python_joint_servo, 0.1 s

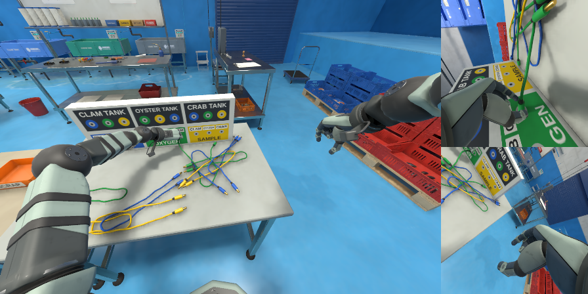R joints 158 45 54 104 68 -19 -52, 493 -254 1092, 4 -13 -99, 96 29 0, 26, tips 13 12 105, 13 66 105, 5 37 63, -9 34 55. L joints 111 36 23 59 -21 -21 -110, 723 312 884, 71 14 -69, -28 96 -9, 13, tips 12 -22 104, 12 -59 105, 5 -36 62, -9 -34 55. Torso joints 627. Base. Head 7 41. Camera 138 10 1368, 74 9 -66, 12 -99 0
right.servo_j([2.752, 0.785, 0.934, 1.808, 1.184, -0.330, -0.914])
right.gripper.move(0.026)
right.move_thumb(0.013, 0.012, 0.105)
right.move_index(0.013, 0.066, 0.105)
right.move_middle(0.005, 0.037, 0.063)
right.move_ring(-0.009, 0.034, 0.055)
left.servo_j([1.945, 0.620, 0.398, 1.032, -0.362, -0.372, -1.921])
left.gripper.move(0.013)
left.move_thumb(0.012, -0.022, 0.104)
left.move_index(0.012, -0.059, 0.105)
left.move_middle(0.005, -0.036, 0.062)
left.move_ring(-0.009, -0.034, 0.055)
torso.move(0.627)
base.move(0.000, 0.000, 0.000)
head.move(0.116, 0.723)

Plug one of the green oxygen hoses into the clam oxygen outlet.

right.servo_j([2.788, 0.882, 0.904, 1.884, 1.169, -0.318, -1.051])
right.gripper.move(0.014)
right.move_thumb(0.013, 0.021, 0.105)
right.move_index(0.013, 0.056, 0.105)
right.move_middle(0.005, 0.037, 0.062)
right.move_ring(-0.008, 0.033, 0.056)
left.servo_j([1.961, 0.625, 0.398, 1.002, -0.387, -0.452, -1.923])
left.gripper.move(0.011)
left.move_thumb(0.013, -0.023, 0.104)
left.move_index(0.012, -0.057, 0.105)
